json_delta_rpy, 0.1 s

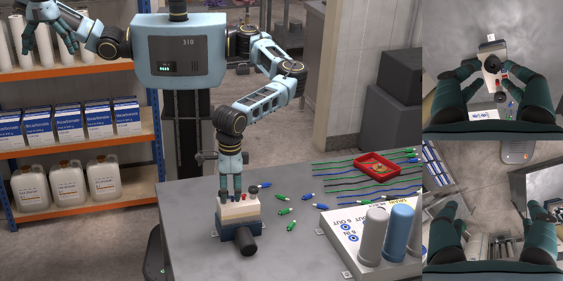R 363 -331 490, 0 0 -100, 0 100 0, 112, tips 19 -66 131, 19 66 131, -19 66 131, -19 -66 131. L 569 171 147, 0 0 -100, -100 -5 0, 34, tips 19 25 131, 19 -25 131, -19 -24 131, -19 24 131. Base. Camera 1599 171 908, -86 -4 -50, -3 100 -2

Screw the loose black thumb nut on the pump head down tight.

{"left": {"position": {"x": -3.3, "y": -1.8, "z": 0.3}, "rotation": {"roll": 0.1, "pitch": -0.1, "yaw": 12.7}}}
